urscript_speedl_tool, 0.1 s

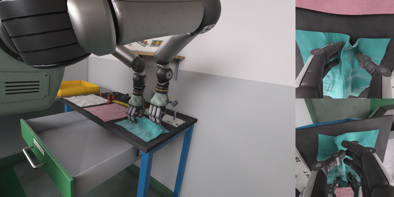R 81 295 701, -1 100 -1, -69 -2 -73, 0, tips 0 -6 144, 23 2 146, 0 8 148, -23 2 146. L -34 345 820, -2 100 0, 69 1 72, 39, tips 0 34 145, 23 -8 146, 0 -23 146, -23 -19 146. Base. Camera 1153, 3 25 97, 99 -11 0

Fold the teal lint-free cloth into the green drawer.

speedl(in_tool([0.000, -0.004, 0.003, 0.00, 0.00, 0.00]), a=5) # right
rq_move(255) # right
set_thumb([0.000, 0.000, 0.000]) # right
set_index([0.000, 0.000, 0.000]) # right
set_middle([0.000, 0.000, 0.000]) # right
set_ring([0.000, 0.000, 0.000]) # right
speedl(in_tool([-0.001, 0.005, 0.008, 0.00, 0.00, 0.00]), a=5) # left
rq_move(214) # left
set_thumb([0.000, -0.013, -0.005]) # left
set_index([0.000, 0.000, 0.000]) # left
set_middle([0.000, 0.000, 0.000]) # left
set_ring([0.000, 0.000, 0.000]) # left
set_base([0.000, 0.000, 0.00])
